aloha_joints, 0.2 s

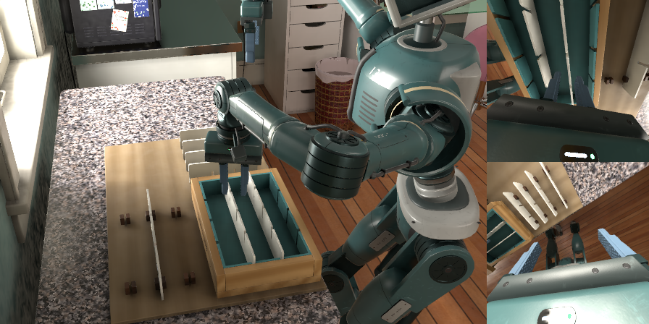R joints 133 32 -102 97 -53 97 -116, 399 -120 279, 0 0 -100, 0 -100 0, 110. L joints 116 55 -109 116 -76 87 -33, 402 232 110, 0 1 -100, 100 -1 0, 28. Torso joints 390. Base. Camera 286 1167 773, 9 -84 -54, -99 -11 0
[2.020, 0.967, -1.897, 2.021, -1.328, 1.513, -0.574, 0.25, 2.320, 0.565, -1.784, 1.700, -0.925, 1.697, -2.032, 1.00, 0.390, 0.000, 0.000, 0.000]

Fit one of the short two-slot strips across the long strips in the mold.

[1.975, 0.861, -1.852, 1.973, -1.317, 1.508, -0.802, 0.25, 2.319, 0.566, -1.784, 1.700, -0.925, 1.696, -2.032, 1.00, 0.389, 0.000, 0.000, 0.000]
